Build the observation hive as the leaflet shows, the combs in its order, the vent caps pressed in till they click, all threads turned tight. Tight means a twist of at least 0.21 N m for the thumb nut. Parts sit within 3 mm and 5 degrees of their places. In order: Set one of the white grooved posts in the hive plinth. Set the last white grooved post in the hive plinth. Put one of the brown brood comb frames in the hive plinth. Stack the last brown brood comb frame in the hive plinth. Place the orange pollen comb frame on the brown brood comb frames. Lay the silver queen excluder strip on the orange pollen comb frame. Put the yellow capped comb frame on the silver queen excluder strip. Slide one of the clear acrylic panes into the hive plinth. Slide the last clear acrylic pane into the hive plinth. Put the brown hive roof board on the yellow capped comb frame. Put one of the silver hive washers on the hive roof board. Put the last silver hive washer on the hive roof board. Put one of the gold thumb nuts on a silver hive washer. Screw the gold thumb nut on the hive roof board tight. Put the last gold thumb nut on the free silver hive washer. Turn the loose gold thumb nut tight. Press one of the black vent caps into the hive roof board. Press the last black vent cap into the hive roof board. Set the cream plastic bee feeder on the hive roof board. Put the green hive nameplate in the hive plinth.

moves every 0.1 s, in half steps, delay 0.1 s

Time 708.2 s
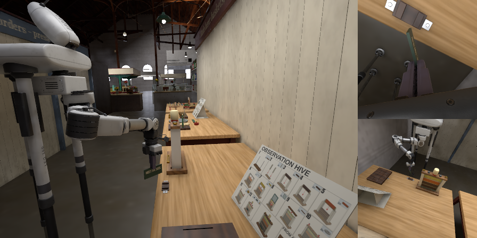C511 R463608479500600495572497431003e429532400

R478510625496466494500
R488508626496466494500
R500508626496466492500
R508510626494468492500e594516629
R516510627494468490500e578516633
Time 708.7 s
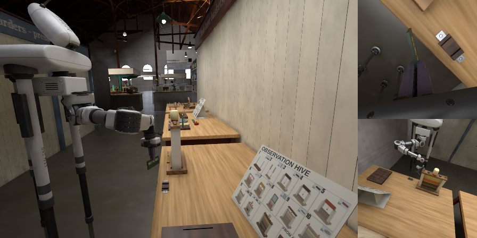C511 R461611513509599492589489457003e458536429

R522510627496468488500
R526510625496468488500
R528510623494468488500
R528506619494468490500
R526506613496470490500
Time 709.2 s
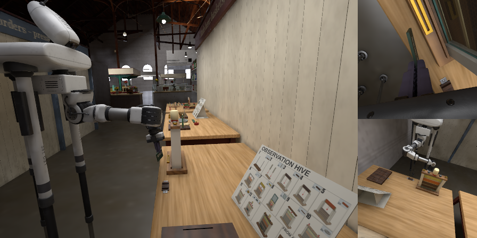C511 R467614547521597490596478486003e471537465

R523506597498474490500
R520506577498480492500
R516504555498486494500
R513502536498490496500
R507500518500494498500
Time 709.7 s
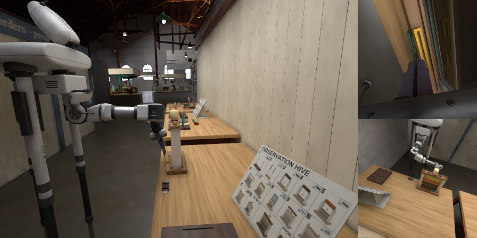C511 R472615565528596492596472502003e471537483

R502500506
hold
hold
R506504486
R511510474
R515512468
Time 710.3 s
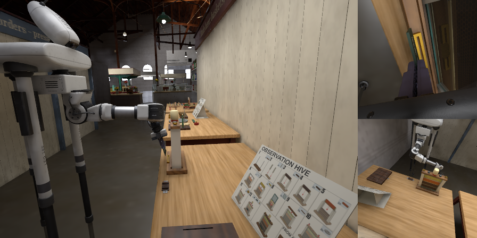C511 R473616565529596493596471504003e471537482

R513512470
R511512478
R508512486
R504508494
hold
